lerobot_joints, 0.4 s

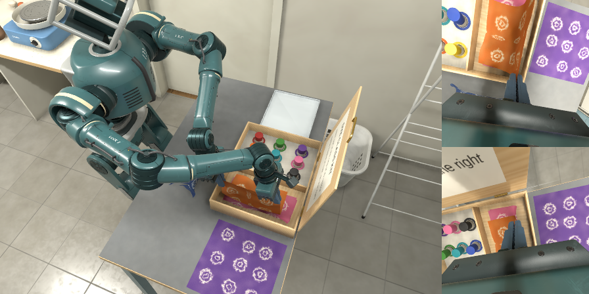R joints 95 21 -107 61 -91 66 -137, 653 -152 150, 31 0 -95, -1 -100 0, 2. L joints 106 -17 -115 68 -79 66 -97, 466 -155 150, 27 0 -96, -1 -100 0, 2. Torso joints 421. Base. Camera 720 -674 1091, -26 55 -79, 93 37 -5
{"right_j1.pos": 95.5, "right_j2.pos": 20.7, "right_j3.pos": -107.0, "right_j4.pos": 61.3, "right_j5.pos": -90.6, "right_j6.pos": 65.8, "right_j7.pos": -136.7, "right_grip.pos": 2, "left_j1.pos": 106.2, "left_j2.pos": -17.5, "left_j3.pos": -115.5, "left_j4.pos": 68.4, "left_j5.pos": -79.2, "left_j6.pos": 66.3, "left_j7.pos": -97.3, "left_grip.pos": 2, "t1.pos": 421.2, "forward.pos": 0.0, "left.pos": 0.0, "turn_left.pos": 0.0}

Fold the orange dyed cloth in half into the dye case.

{"right_j1.pos": 94.2, "right_j2.pos": 16.6, "right_j3.pos": -108.1, "right_j4.pos": 58.5, "right_j5.pos": -92.0, "right_j6.pos": 66.1, "right_j7.pos": -135.1, "right_grip.pos": 0, "left_j1.pos": 105.9, "left_j2.pos": -13.0, "left_j3.pos": -116.9, "left_j4.pos": 74.8, "left_j5.pos": -81.7, "left_j6.pos": 61.9, "left_j7.pos": -94.5, "left_grip.pos": 0, "t1.pos": 421.2, "forward.pos": 0.0, "left.pos": 0.0, "turn_left.pos": 0.0}
